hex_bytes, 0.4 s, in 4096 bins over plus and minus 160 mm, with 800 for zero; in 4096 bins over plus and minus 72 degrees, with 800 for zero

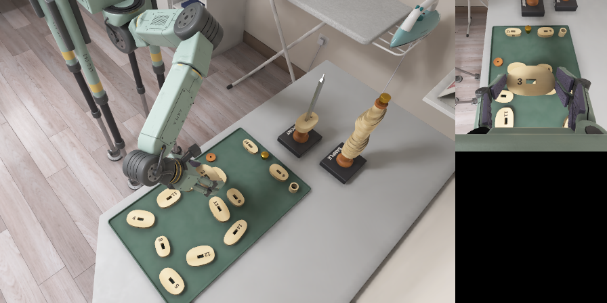R -33 780 442, 53 77 37, 62 -5 -79, 89. Base. Camera 937, 3 83 56, 100 -4 0

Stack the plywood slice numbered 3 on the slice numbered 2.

D156C98E66837ED9C5530800800800
